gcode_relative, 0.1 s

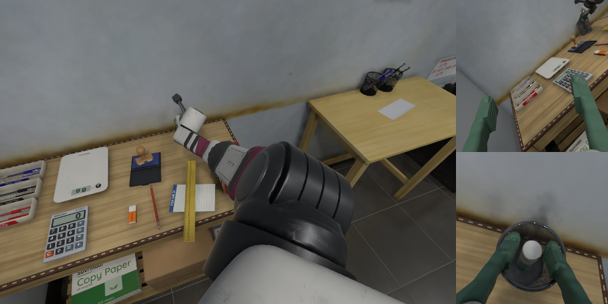R 541 -633 96, 59 -54 -60, -67 -74 0, 35. L 582 173 208, 44 -89 -7, -85 -40 -35, 100. Camera 84 -72 671, 29 -61 -74, -90 -43 0

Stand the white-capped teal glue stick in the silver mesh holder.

T1 G91 G1 X-1.0 Y0.5 Z10.8
